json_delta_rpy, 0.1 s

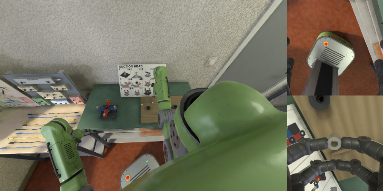R 453 -433 87, 0 0 -100, -60 80 0, 12, tips 18 -14 131, 18 14 130, -18 7 131, -18 -5 131. L 435 190 70, 0 0 -100, 48 -88 0, 126, tips 18 74 147, 18 -74 147, -18 -74 147, -18 74 147. Base. Head -35 52. Camera 95 -44 744, 51 -35 -79, -57 -82 0

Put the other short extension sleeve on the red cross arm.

{"right": {"position": {"x": 11.3, "y": 20.4, "z": 2.4}, "rotation": {"roll": 0.0, "pitch": 0.0, "yaw": -0.3}, "grip": 0.00}}
